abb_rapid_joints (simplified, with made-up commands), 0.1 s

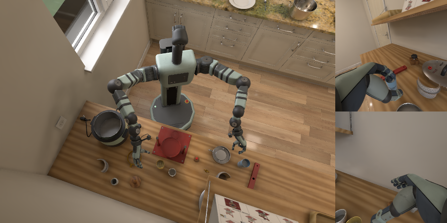R joints 141 46 35 91 32 4 0, 655 -311 273, 42 43 -80, 81 -58 11, 81, tips 13 -11 103, 17 89 104, 3 89 105, -10 90 102. L joints 107 44 82 79 59 26 3, 691 281 220, 49 -38 -79, -62 -78 -1, 32, tips 12 -17 104, 20 -61 105, 5 -61 105, -8 -34 56. Torso joints 744. Base. Camera 868 -203 1527, -37 6 -93, 17 98 0
T_ROB_R: MoveAbsJ [140.7,45.7,35.3,90.5,32.3,3.9,0.4], v10, fine, tool0;
T_ROB_R: g_MoveTo 80.6;
T_ROB_R: Set_thumb [13.1,-10.9,102.9];
T_ROB_R: Set_index [17.4,88.8,104.3];
T_ROB_R: Set_middle [3.3,89.5,105.4];
T_ROB_R: Set_ring [-10.3,90.3,102.2];
T_ROB_L: MoveAbsJ [106.9,43.6,81.8,79.0,59.0,25.8,3.5], v10, fine, tool0;
T_ROB_L: g_MoveTo 31.6;
T_ROB_L: Set_thumb [12.4,-17.2,104.3];
T_ROB_L: Set_index [19.7,-61.3,105.1];
T_ROB_L: Set_middle [5.4,-61.4,105.1];
T_ROB_L: Set_ring [-8.4,-33.7,55.5];
Set_torso [744.4];
Set_base [0.0,0.0,0.0];

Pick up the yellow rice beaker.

T_ROB_R: MoveAbsJ [140.5,45.7,35.3,90.7,32.1,4.2,0.4], v10, fine, tool0;
T_ROB_R: Set_thumb [13.1,-7.9,103.9];
T_ROB_R: Set_index [17.4,86.8,105.3];
T_ROB_R: Set_middle [3.3,86.5,105.4];
T_ROB_R: Set_ring [-10.3,88.3,102.2];
T_ROB_L: g_MoveTo 31.4;
T_ROB_L: Set_thumb [12.6,-17.0,104.3];
T_ROB_L: Set_index [19.7,-61.3,105.0];
T_ROB_L: Set_middle [5.4,-61.5,105.1];
T_ROB_L: Set_ring [-8.4,-33.7,55.6];
Set_base [-0.1,0.0,0.0];
